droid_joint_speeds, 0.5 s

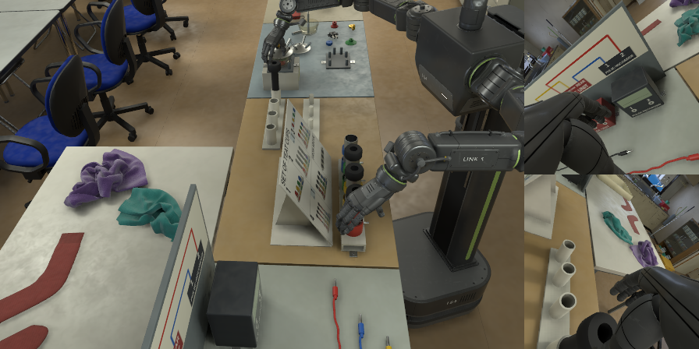R joints 82 84 -88 69 122 -62 -57, 480 -550 235, 0 1 -100, 84 54 0, 73, tips 13 -3 104, 17 82 105, 3 83 105, -11 83 102, -23 82 89. L joints 125 72 -119 88 90 -59 16, 563 439 355, 0 0 -100, -100 0 0, 81, tips 13 10 103, 18 -89 104, 3 -90 105, -11 -90 102, -24 -88 86. Torso joints 766. Base. Camera 894 1071 1140, -14 -73 -67, -96 25 -8

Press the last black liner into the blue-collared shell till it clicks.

[0.14, -0.01, -0.18, -0.04, 0.05, 0.01, -0.02, 0.08, 0.000, 0.000, 0.000, 0.000, 0.000, 0.000, 0.000, 0.000, 0.000, 0.000, 0.000, 0.000, 0.000, 0.000, 0.000, 0.00, 0.00, 0.00, 0.00, 0.00, 0.00, 0.00, 0.00, 0.000, 0.000, 0.000, 0.000, 0.000, 0.000, 0.000, 0.000, 0.000, 0.000, 0.000, 0.000, 0.000, 0.000, 0.000, -0.001, 0.000, 0.000, 0.000]
